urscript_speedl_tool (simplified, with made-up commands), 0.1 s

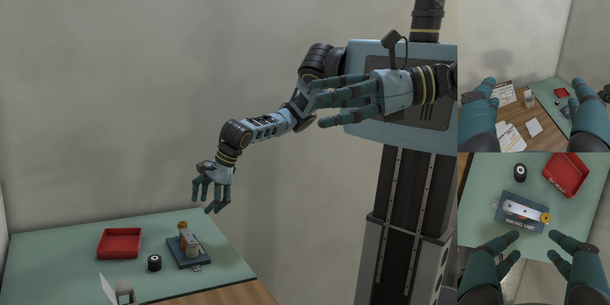R -47 481 1046, -36 93 0, -64 -24 73, 43, tips 19 -29 131, 19 30 131, -19 30 131, -19 -30 131. L 155 108 642, -96 22 14, 14 -3 99, 112, tips 19 66 131, 19 -66 131, -19 -66 131, -19 66 131. Camera 620, 1 30 95, 100 -4 0

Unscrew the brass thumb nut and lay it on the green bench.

right: speedl(in_tool([0.025, 0.009, 0.056, -0.05, -0.24, 1.38]), a=5)
right: rq_move(193)
right: set_thumb([0.000, 0.172, -0.029])
right: set_index([0.000, -0.235, -0.049])
right: set_middle([0.000, -0.235, -0.049])
right: set_ring([0.000, 0.235, -0.049])
left: speedl(in_tool([0.000, 0.000, 0.000, 0.00, 0.00, 0.00]), a=5)
left: rq_move(0)
left: set_thumb([0.000, 0.000, 0.000])
left: set_index([0.000, 0.000, 0.000])
left: set_middle([0.000, 0.000, 0.000])
left: set_ring([0.000, 0.000, 0.000])
